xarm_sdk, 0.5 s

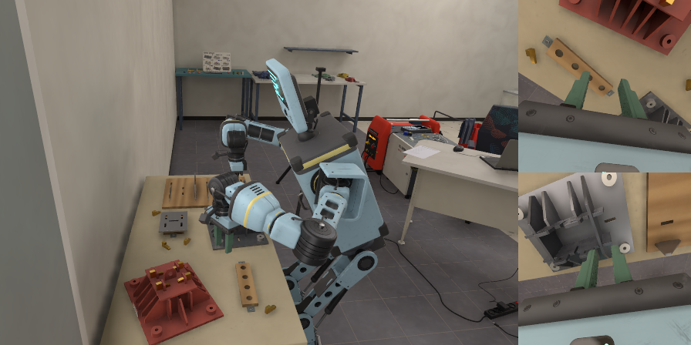R 383 -63 1009, 0 0 -100, 8 -100 0, 22. L 441 354 1005, 0 0 -100, 57 -82 0, 44. Base. Camera 470 1317 1677, -12 -91 -40, -99 11 5
right.set_servo_cartesian([382.8, -62.6, 1008.9, -179.9, 0.2, 4.4])
right.set_gripper_position(169)
left.set_servo_cartesian([441.4, 353.8, 1005.2, -179.8, -0.3, 34.6])
left.set_gripper_position(341)
base.move(0.0, 0.0, 0.0)

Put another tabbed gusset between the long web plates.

right.set_servo_cartesian([382.1, -61.5, 1009.3, -179.9, 0.2, 4.4])
left.set_servo_cartesian([440.5, 354.8, 1005.1, -179.9, -0.3, 34.6])
base.move(-10.3, 19.4, -7.1)
